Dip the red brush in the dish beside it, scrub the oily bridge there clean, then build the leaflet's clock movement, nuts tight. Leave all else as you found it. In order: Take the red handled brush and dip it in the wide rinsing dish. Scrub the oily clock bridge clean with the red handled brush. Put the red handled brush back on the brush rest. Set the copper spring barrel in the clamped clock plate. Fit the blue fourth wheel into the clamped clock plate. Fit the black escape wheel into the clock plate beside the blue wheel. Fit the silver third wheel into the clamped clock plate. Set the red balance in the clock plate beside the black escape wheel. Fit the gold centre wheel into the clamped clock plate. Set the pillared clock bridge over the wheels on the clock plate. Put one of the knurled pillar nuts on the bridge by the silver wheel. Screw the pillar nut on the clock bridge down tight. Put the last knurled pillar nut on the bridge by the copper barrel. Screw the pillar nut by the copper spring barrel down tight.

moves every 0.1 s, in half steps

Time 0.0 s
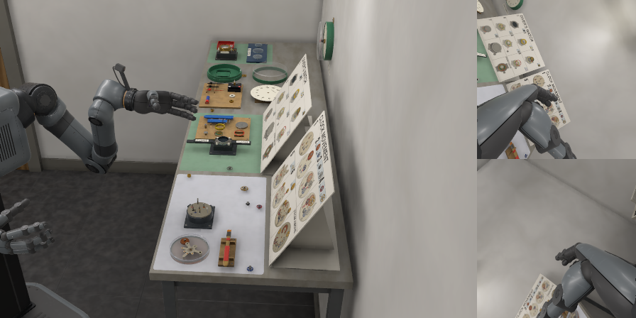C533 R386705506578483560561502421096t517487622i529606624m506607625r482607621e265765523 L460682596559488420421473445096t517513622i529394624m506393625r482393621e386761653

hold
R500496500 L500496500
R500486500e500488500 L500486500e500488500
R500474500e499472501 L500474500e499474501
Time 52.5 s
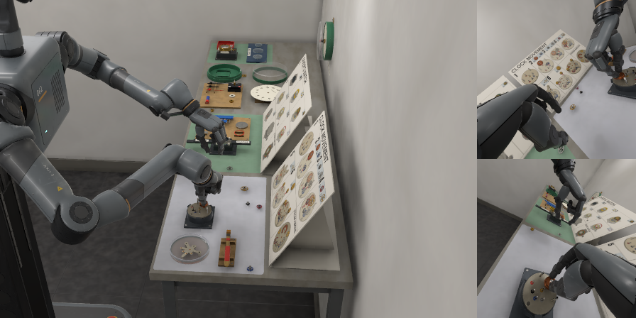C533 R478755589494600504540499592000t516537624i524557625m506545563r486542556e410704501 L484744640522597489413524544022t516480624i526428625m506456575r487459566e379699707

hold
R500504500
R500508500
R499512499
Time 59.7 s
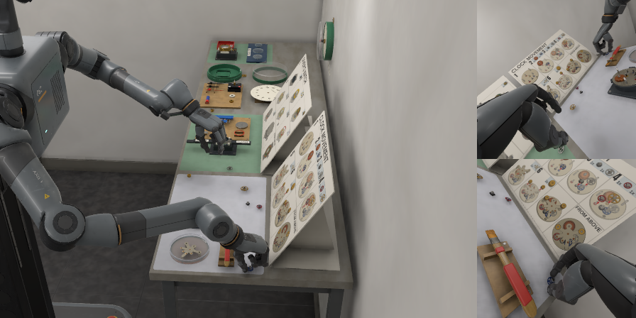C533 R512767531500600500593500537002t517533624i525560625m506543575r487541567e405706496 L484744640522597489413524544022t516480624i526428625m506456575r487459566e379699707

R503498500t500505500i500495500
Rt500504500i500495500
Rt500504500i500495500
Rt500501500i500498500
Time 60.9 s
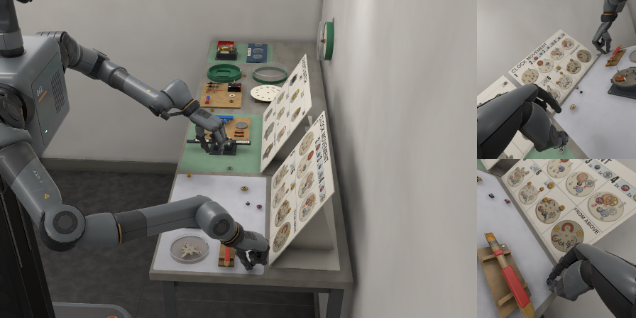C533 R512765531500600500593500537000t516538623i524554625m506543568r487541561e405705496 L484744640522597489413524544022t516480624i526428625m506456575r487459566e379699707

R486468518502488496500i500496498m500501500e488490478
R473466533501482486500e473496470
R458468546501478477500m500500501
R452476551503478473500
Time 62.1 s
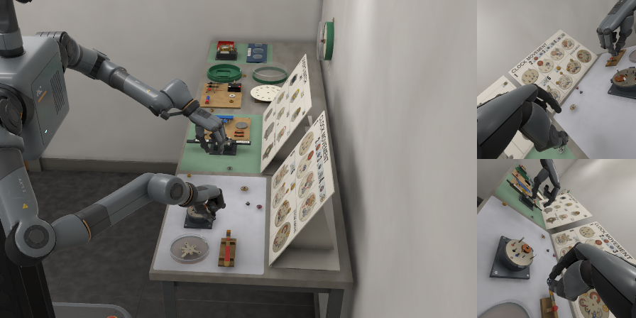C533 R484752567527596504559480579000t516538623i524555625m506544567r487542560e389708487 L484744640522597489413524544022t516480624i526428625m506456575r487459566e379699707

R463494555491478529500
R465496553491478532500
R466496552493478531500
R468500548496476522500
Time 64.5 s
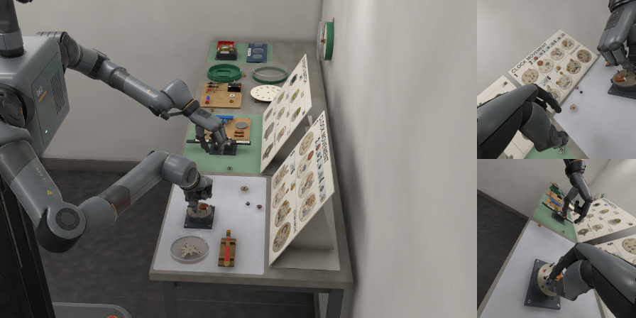C533 R472756583500600500540500592000t517537624i524554625m506544567r487542560e405703493 L484744640522597489413524544022t516480624i526428625m506456575r487459566e379699707

R501504501
R501506501
R500506500
hold
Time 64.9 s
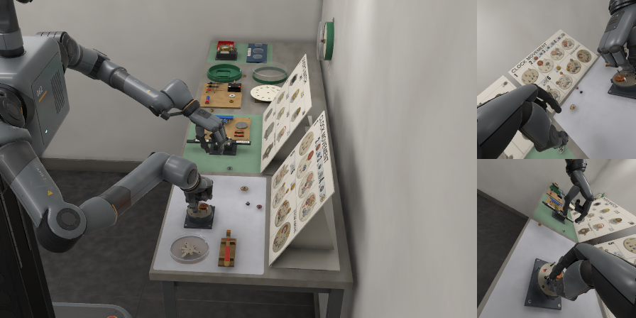C533 R472757583500600500540500592000t517537624i524554625m506544567r487542560e405703494 L484744640522597489413524544022t516480624i526428625m506456575r487459566e379699707

hold
hold
hold
hold
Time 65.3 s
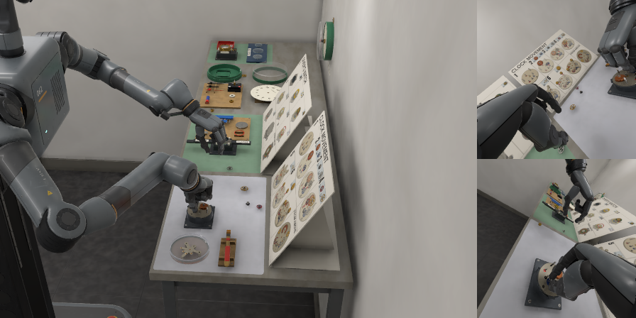C533 R472757583500600500540500592000t517537624i524554625m506544567r487542560e405703494 L484744640522597489413524544022t516480624i526428625m506456575r487459566e379699707

R500502500
R500504500
hold
hold
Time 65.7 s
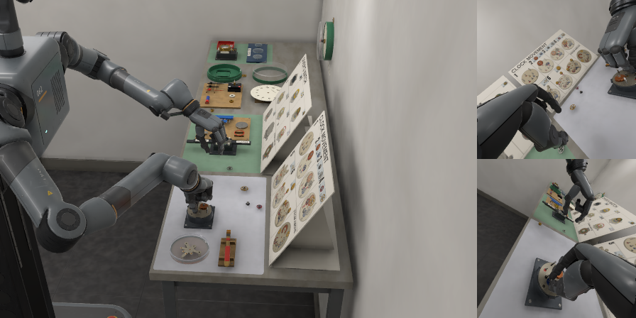C533 R472758583500600500540500592000t517537624i524554625m506544567r487542560e405703494 L484744640522597489413524544022t516480624i526428625m506456575r487459566e379699707

hold
Rt501503499i500497499
Rt500501500i500499500
Rt500499500i500501500
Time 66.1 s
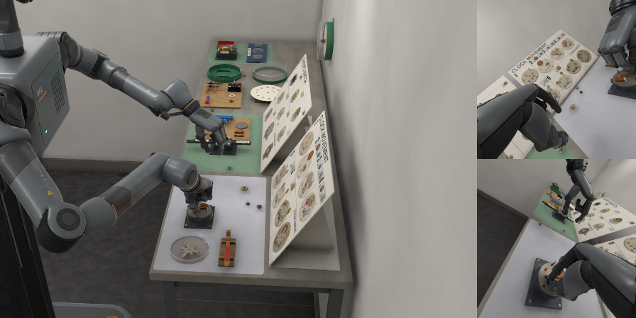C533 R472758583500600500540500592000t516537624i524555625m506544567r487542560e405704494 L484744640522597489413524544022t516480624i526428625m506456575r487459566e379699707

Rt500498500i500502500
Rt500498500i500503500
Rt500497500i500503500
Ri500504500
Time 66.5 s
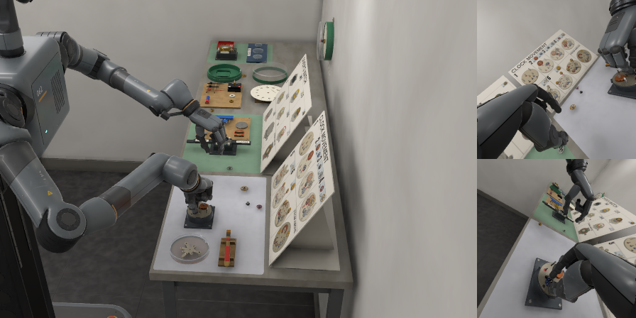C533 R472758583500600500540500592000t516534624i524558625m506544567r487542560e405704494 L484744640522597489413524544022t516480624i526428625m506456575r487459566e379699707

Ri500502500
Ri500502500m500500503r500499503
Rm500500505r500499505
Rm500500506r500499505
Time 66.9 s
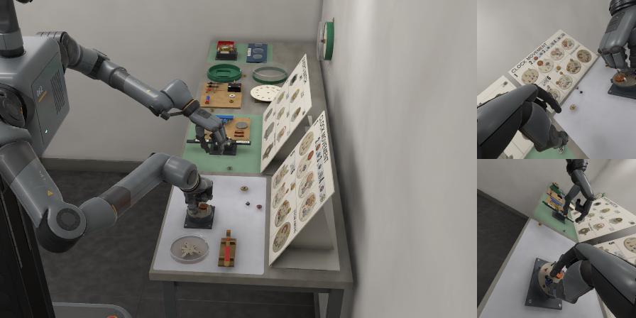C533 R472758583500600500540500592002t516533624i525560625m506544571r487541563e405704494 L484744640522597489413524544022t516480624i526428625m506456575r487459566e379699707

Rr500500504
Rm500500503r500500502
hold
R500494500r500500501
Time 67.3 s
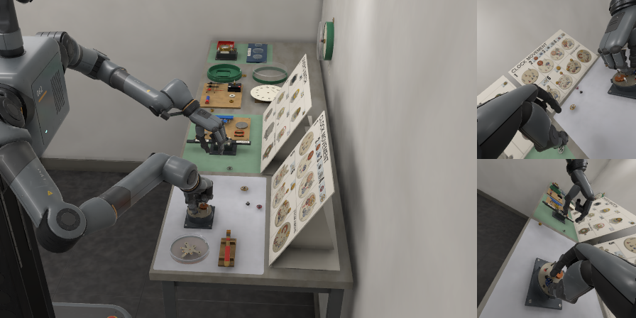C533 R472758583500600500540500592002t516533624i525560625m506544575r487541566e405704494 L484744640522597489413524544022t516480624i526428625m506456575r487459566e379699707

R500482500
R500470500
R499464499
R499470499
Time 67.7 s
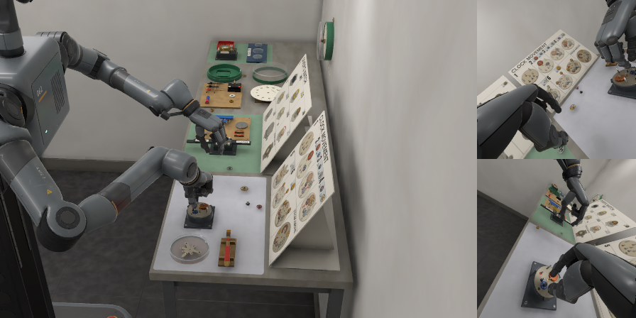C533 R472751583501600500540500592002t516533624i525560625m506544575r487541567e405702493 L484744640522597489413524544022t516480624i526428625m506456575r487459566e379699707

hold
hold
hold
hold
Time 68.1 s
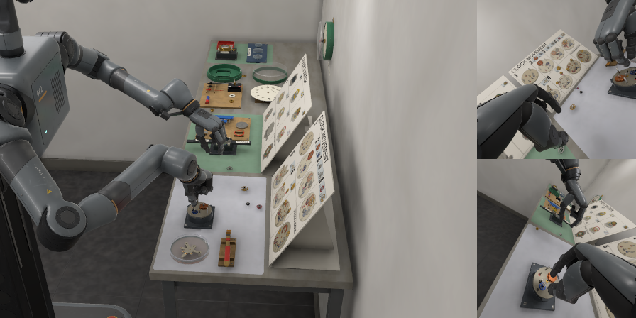C533 R472751583500600500540500592002t516533624i525560625m506544575r487541567e406701492 L484744640522597489413524544022t516480624i526428625m506456575r487459566e379699707

hold
Rt500498500i500502500
Rt500489502i501513503
Rt500473502i503529502
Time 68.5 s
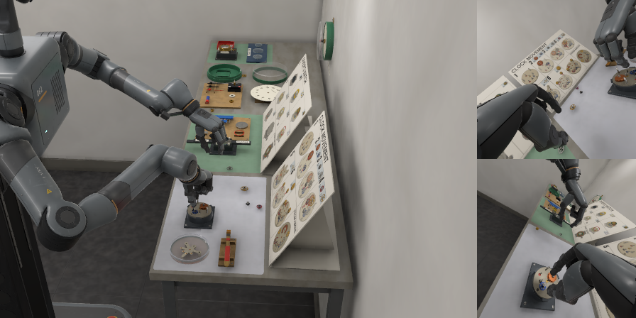C533 R472751583500600500540500592013t516527625i525569627m506544575r487541567e406701492 L484744640522597489413524544022t516480624i526428625m506456575r487459566e379699707

Rt501462499i504538499
Rt501465496i503531496
hold
hold
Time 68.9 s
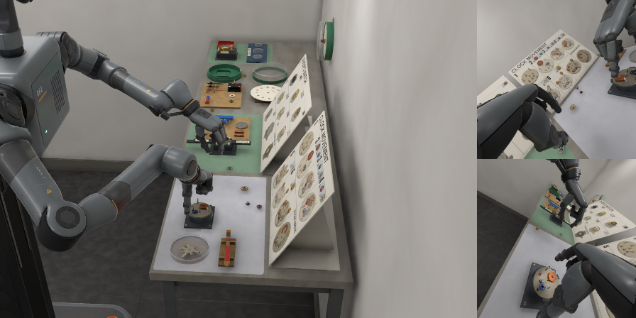C533 R472751583500600500540500592068t517489622i529604624m506544575r487541567e406701492 L484744640522597489413524544022t516480624i526428625m506456575r487459566e379699707

hold
hold
hold
hold
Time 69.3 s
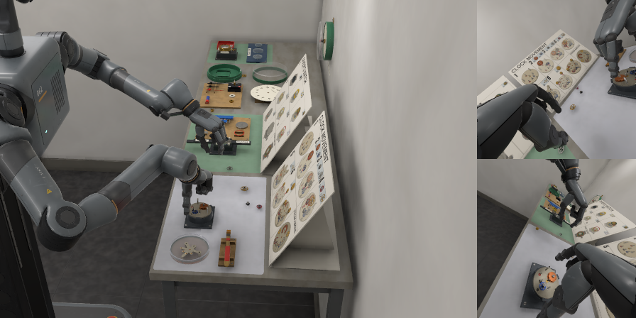C533 R472751583500600500540500592071t517487622i529605624m506544575r487541567e406701492 L484744640522597489413524544022t516480624i526428625m506456575r487459566e379699707

hold
hold
hold
R504498502500502500500t500503501 L499498501
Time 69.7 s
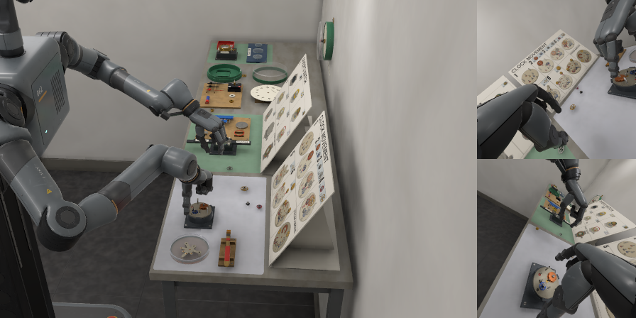C533 R472751583500600500540500592071t517487622i529605624m506544575r487541567e406701492 L484744640522597489413524544022t516480624i526428625m506456575r487459566e379699707

R516496509502514496500t500512502i500494501 L491490516499500499500
R532494517505526490500t500517500i499489501 L483482534496500496500
R540500523509530486500t500515497i499489501 L470484554495500491500
R544506528511530482500t500512491i499488496 L462492569493500490500
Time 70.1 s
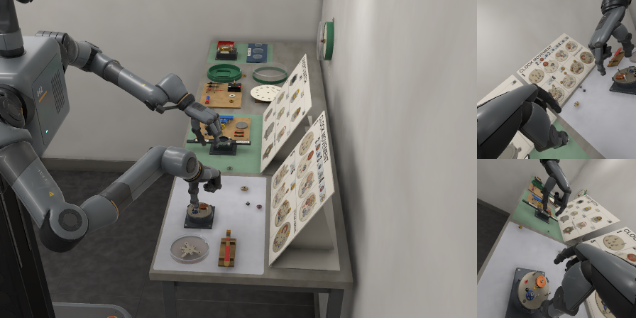C533 R480750587508600504556492583047t517505621i528593625m506544575r487541567e405705496 L479741649526596486415530543022t516480624i526428625m506456575r487459566e372694711

R547510528509530484500t500512486i499489491 L459500574495500488500
R552512528509532486500t500511488i499488486 L462508569496500490500
R558516531507532493500t500510493i499490488 L472516552496500493500
R562522533505534503500t500509497i499490493 L484518536496500496500
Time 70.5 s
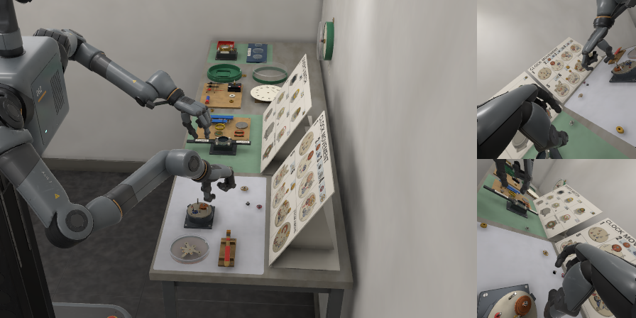C533 R492753593516598507573484567025t517518608i527577610m506544575r487541567e404713507 L472742662533593483417537542022t516480624i526428625m506456575r487459566e358685714

R562524533499534511500t500506499i499490497 L493512519
R558526531496530517500i499494499
R554528530495530518500i500495500
R548532527495530518500i500495500e545472575
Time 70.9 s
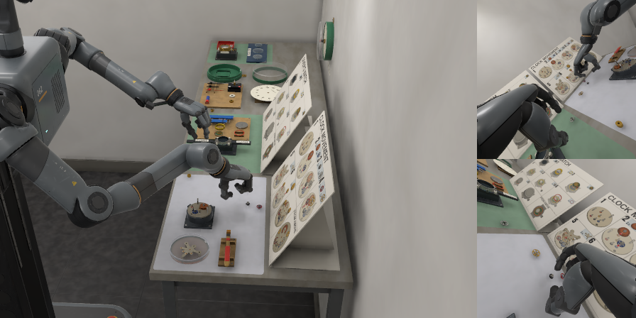C533 R504759600504600502588495548016t517523608i526568609m506544575r487541567e412713525 L472744664533593483417537542022t516480624i526428625m506456575r487459566e357684715

R536538522495526512500t500501500e539470556
R525536513497520505500t500503500e522482542
R512524505t500504500
Rt500502499i500497499m500500499r500500499
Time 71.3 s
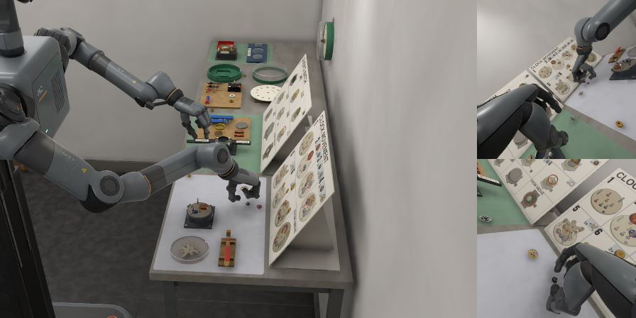C533 R508766602500600500593500537011t517526608i526565609m506544575r487541567e418708534 L472744664533593483417537542022t516480624i526428625m506456575r487459566e357684715

Rt500501500i500501500m500501500r500499500
Rt500501499i500498499m500501500
Rt500501500i500501500m500500501
hold
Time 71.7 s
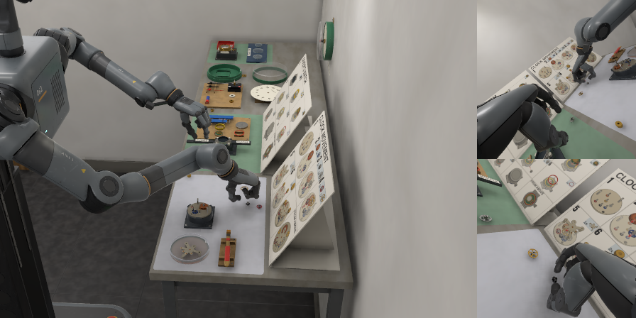C533 R508765602500600500593500537010t518528607i526564608m506544575r487540567e418709534 L472743664533593483417537542022t516480624i526428625m506456575r487459566e357684715

hold
R500500500r500501500
hold
hold
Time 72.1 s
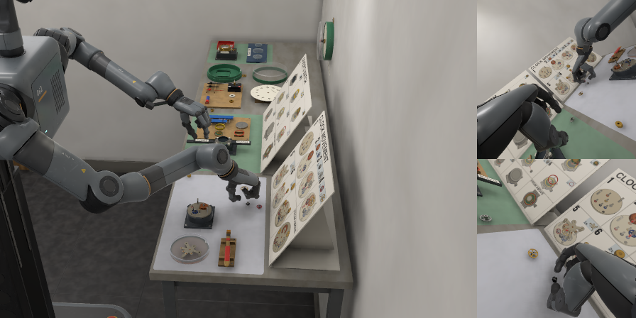C533 R508766602500600500593500537010t518528607i526565608m506544575r487540567e418709534 L472743664533593483417537542022t516480624i526428625m506456575r487459566e357684715

R513508496500502500500
R523518493
R519524494
R509524498
